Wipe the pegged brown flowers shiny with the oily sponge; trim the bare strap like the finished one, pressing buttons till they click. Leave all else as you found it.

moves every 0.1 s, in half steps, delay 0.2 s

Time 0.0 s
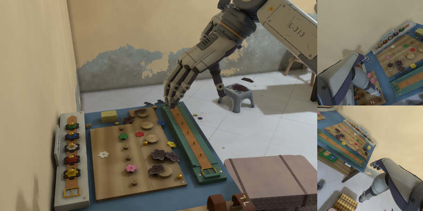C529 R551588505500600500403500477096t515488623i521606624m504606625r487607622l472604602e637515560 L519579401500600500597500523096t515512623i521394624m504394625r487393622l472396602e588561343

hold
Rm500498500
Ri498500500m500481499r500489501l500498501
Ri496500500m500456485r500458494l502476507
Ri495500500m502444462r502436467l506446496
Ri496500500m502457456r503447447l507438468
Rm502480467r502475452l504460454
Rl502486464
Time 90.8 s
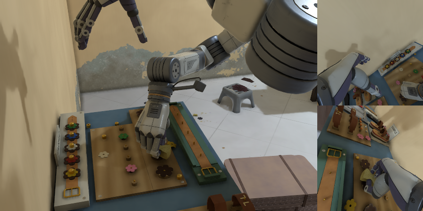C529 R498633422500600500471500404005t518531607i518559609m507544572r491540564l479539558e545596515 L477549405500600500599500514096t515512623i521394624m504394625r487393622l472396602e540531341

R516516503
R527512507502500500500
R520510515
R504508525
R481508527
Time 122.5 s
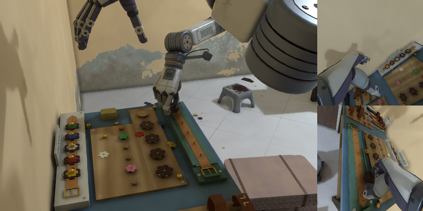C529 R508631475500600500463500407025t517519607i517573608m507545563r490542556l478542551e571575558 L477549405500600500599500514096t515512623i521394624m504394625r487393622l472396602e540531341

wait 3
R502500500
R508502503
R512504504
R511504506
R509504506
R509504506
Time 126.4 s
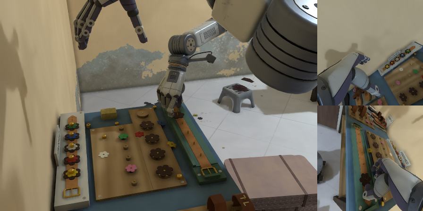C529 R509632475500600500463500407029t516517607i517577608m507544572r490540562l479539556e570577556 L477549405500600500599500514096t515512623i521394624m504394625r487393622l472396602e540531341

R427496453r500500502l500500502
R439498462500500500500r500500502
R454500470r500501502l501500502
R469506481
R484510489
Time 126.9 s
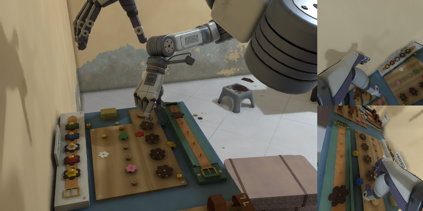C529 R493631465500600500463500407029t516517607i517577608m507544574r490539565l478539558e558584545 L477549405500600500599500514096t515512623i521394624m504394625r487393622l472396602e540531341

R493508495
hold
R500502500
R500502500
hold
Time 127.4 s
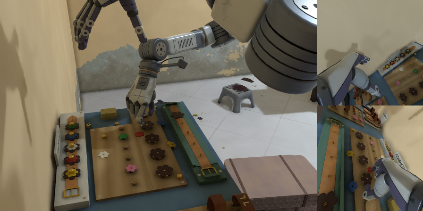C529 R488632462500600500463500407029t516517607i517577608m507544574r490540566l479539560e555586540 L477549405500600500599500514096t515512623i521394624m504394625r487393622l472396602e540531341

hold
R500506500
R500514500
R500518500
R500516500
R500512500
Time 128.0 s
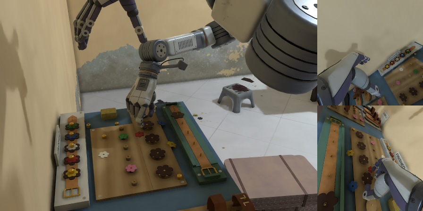C529 R488634462500600500463500407029t516517607i517577608m507544574r490540566l479539560e555587540 L477549405500600500599500514096t515512623i521394624m504394625r487393622l472396602e540531341

R500508500
R500506500
hold
hold
hold
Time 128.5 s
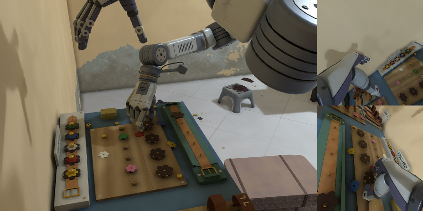C529 R488637462500600500463500407029t516517607i517577608m507544574r490540566l479539560e556588540 L477549405500600500599500514096t515512623i521394624m504394625r487393622l472396602e540531341

Rt500506500i500495500
hold
Ri500495500
Rt500499499i500499499
Rt500502499i501497499m500500499r500500499l500500499
Rt500503498i501496498m500500497r500500497l500500497
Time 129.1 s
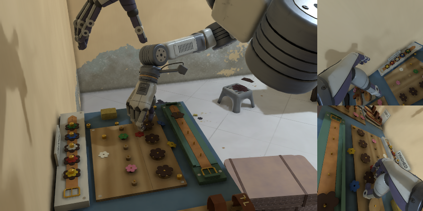C529 R488637462500600500463500407024t516520607i516574608m507544574r490540566l479539560e556588540 L477549405500600500599500514096t515512623i521394624m504394625r487393622l472396602e540531341

Rt500505499i500495499
Ri500495499m500500497r500500497
Rm500500497r500500497l501501498
Rm500500497l501501498
Rm500500497r500500497l501501498
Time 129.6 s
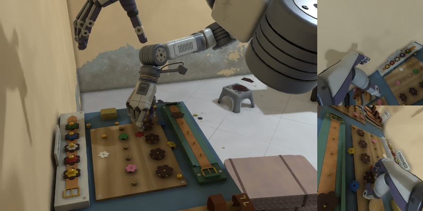C529 R488637462500600500463500407024t516519607i516574608m507544571r490540563l479539557e556588540 L477549405500600500599500514096t515512623i521394624m504394625r487393622l472396602e540531341

Rm500500497r500500497l500500498
R500494500
R500486500m500500497r500501497l500500498
R506478501
R516474501
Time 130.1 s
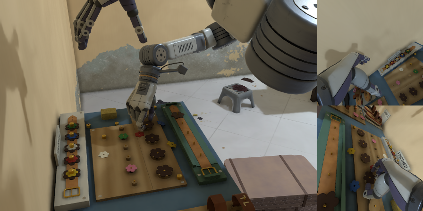C529 R488636462500600500463500407024t516519607i516574608m507544566r490540559l479540554e555587540 L477549405500600500599500514096t515512623i521394624m504394625r487393622l472396602e540531341

R536476500m500501498r499501498l500501499
R559484500
R575490500
R579492501r500502499l500501499
R569496499
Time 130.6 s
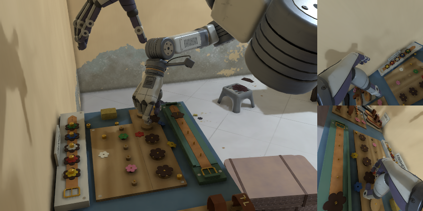C529 R497631462500600500463500407025t516519607i516574608m507545563r490542556l478541552e560585546 L477549405500600500599500514096t515512623i521394624m504394625r487393622l472396602e540531341

R551500498
R533504499
R520504499
R510504500
R504504501
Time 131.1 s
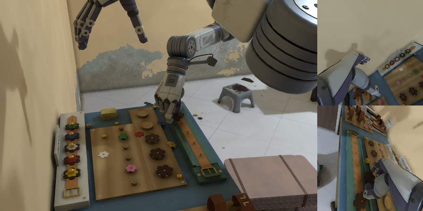C529 R511631462500600500463500407025t516519607i516574608m507545563r490543556l478542551e566583551 L477549405500600500599500514096t515512623i521394624m504394625r487393622l472396602e540531341

hold
hold
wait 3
R502500500
R508502501
R512502504
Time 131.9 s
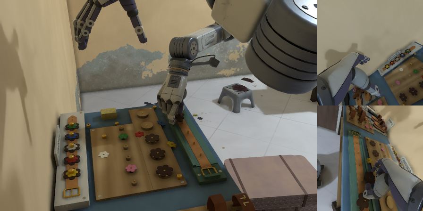C529 R512631462500600500463500407025t516519607i516574608m507545563r490543556l478542551e567583551 L477549405500600500599500514096t515512623i521394624m504394625r487393622l472396602e540531341

R512502504
R509504506
R510506504
R510506504
R512506504
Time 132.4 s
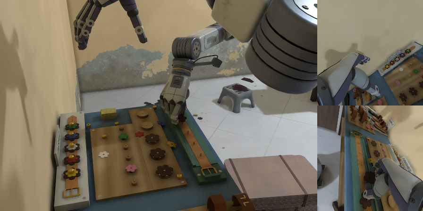C529 R514632463500600500463500407025t516519607i516574608m507545563r490543556l478542551e568582552 L477549405500600500599500514096t515512623i521394624m504394625r487393622l472396602e540531341

R510508504
R506510503
R502510500
R500508500
R500506500
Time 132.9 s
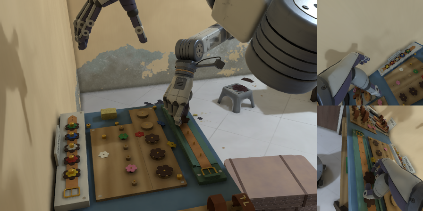C529 R516634463500600500463500407025t516519607i516574608m507545563r490543556l478542551e570582553 L477549405500600500599500514096t515512623i521394624m504394625r487393622l472396602e540531341

R500506500
R502508500
R502510500
R500510500
R500508500
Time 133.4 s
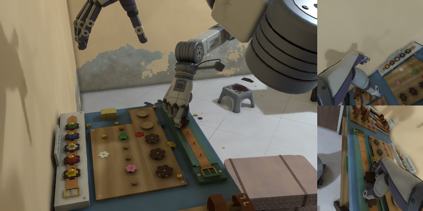C529 R517636464500600500463500407025t516519607i516574608m507545563r490543556l478542551e571583553 L477549405500600500599500514096t515512623i521394624m504394625r487393622l472396602e540531341

hold
R500502500
hold
hold
Rt501504499
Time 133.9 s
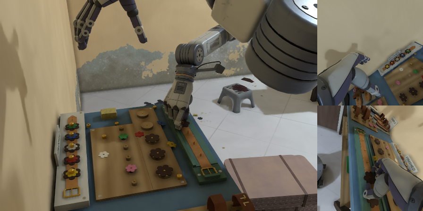C529 R517637464500600500463500407025t516519607i516574608m507545563r490543556l478542551e571583553 L477549405500600500599500514096t515512623i521394624m504394625r487393622l472396602e540531341

Rt500502499i500498499
Rt500499500i500501500
Rt499497501i500503500
Rt499497501
Rt500499500i500503500m500499504r500499502l500499501
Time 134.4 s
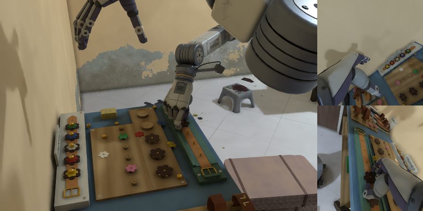C529 R517637464500600500463500407025t516519607i516574608m507545563r490543556l478542551e571583553 L477549405500600500599500514096t515512623i521394624m504394625r487393622l472396602e540531341

Rt499500500m500499505l500500502
R500494500t500500499
R500488500m500500505r500500502l500500503
R493478495m500500505r500498507l501498505
R484472487m500500505r500498506l501498503
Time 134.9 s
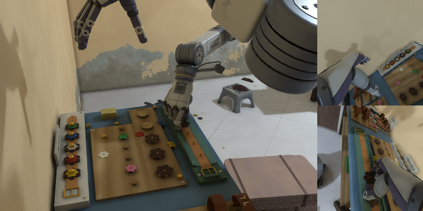C529 R516636464500600500463500407028t515517607i516577608m507544567r490542558l478542553e571583553 L477549405500600500599500514096t515512623i521394624m504394625r487393622l472396602e540531341

R470476473m500500504l500499502
R456484460r500500502l500500502
R441492450r500500502
R432494444r500500502
R436496445
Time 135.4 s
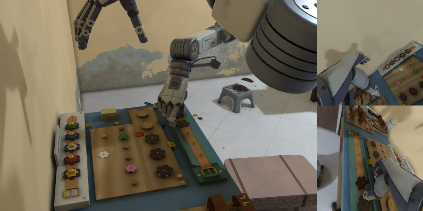C529 R510631457500600500463500407028t516517607i516577608m507543574r490540564l478540557e562587545 L477549405500600500599500514096t515512623i521394624m504394625r487393622l472396602e540531341

R445498450l501499501
R456500462
R466502472
R479504482
R487508490
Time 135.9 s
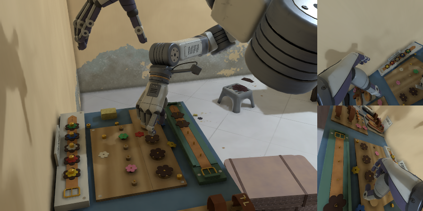C529 R495631446500600500463500407028t516517607i516577608m507543574r490540566l479539559e551591532 L477549405500600500599500514096t515512623i521394624m504394625r487393622l472396602e540531341

R495508495
hold
hold
hold
R500508500
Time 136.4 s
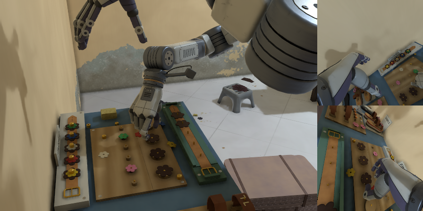C529 R493632443500600500463500407028t516517607i516577608m507543574r490540566l479539559e550592530 L477549405500600500599500514096t515512623i521394624m504394625r487393622l472396602e540531341

R502516500498500500500
R502520500
R500518502
R500514500
R500510500
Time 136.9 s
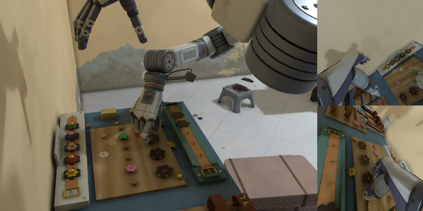C529 R493636444500600499463499407028t516517607i516577608m507543574r490540566l479539559e551593530 L477549405500600500599500514096t515512623i521394624m504394625r487393622l472396602e540531341

R500506500
hold
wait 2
Rt501505500i500495500
hold
Ri500495500
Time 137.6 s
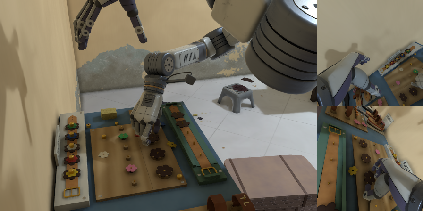C529 R493637444500600499463499407028t516517607i516577608m507543574r490540566l479539559e552593530 L477549405500600500599500514096t515512623i521394624m504394625r487393622l472396602e540531341

Ri501495500
Rt500500499i501498499
Rt500502499i501496498m500500497r500500497l500500498
Rt500503499
Rt500505499i500495499m500500497r500500497l501500497
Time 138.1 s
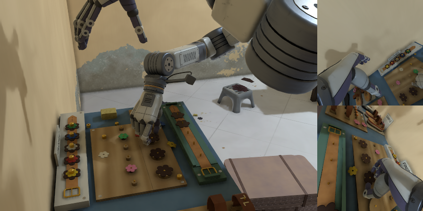C529 R493637444500600499463499407023t517520607i517572608m507543574r490540566l479539559e552593530 L477549405500600500599500514096t515512623i521394624m504394625r487393622l472396602e540531341

Rm500500497r500500497
Rm500500497r500500497l501501498
Rm500500497l500500498
R500500500i501494498m500500497r500500497l500500498
R500494500m500500497l500500498
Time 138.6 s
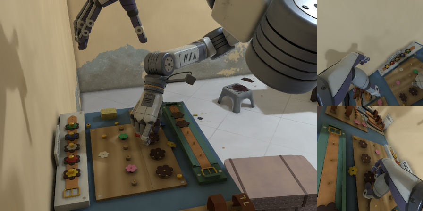C529 R493637444500600499463499407023t517520607i517573608m507544569r490540561l479540555e552593530 L477549405500600500599500514096t515512623i521394624m504394625r487393622l472396602e540531341

R502488500
R506480501m500500497r500501498l500501498
R516474503
R533476508
R553482511502500500500m500501499r500501499l500501499
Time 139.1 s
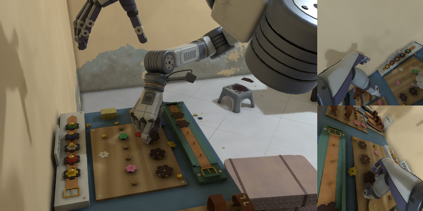C529 R493635444500600499463499407023t517520607i517572608m507544565r490540559l479540553e552592530 L477549405500600500599500514096t515512623i521394624m504394625r487393622l472396602e540531341

R569490513
R575494514
R567498513m500501499r499501499l500501499
R551498510
R532502505
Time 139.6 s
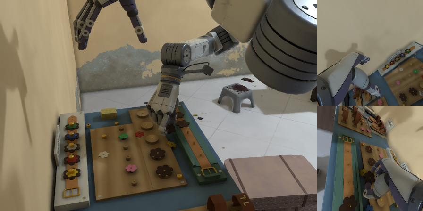C529 R507631446500600500463500407023t517520607i517572608m507545563r490541557l478541551e558591538 L477549405500600500599500514096t515512623i521394624m504394625r487393622l472396602e540531341

R518504503
R508506501
hold
R502502500
hold
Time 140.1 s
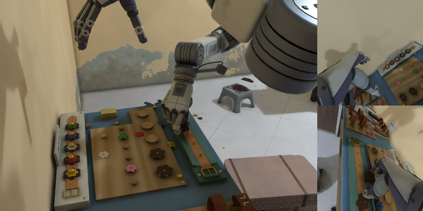C529 R515631448500600500463500407024t517520607i517572608m507545562r490542556l478542551e562591542 L477549405500600500599500514096t515512623i521394624m504394625r487393622l472396602e540531341

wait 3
R502500502
R506502503
R510502504
R512504504
R511504506
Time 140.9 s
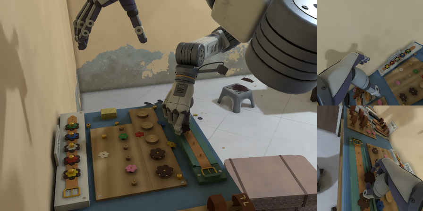C529 R516632448500600500463500407024t517520607i517572608m507545562r490542556l478542551e563591542 L477549405500600500599500514096t515512623i521394624m504394625r487393622l472396602e540531341

R509506506
R509504506
R510506504
R508508503
R506510503
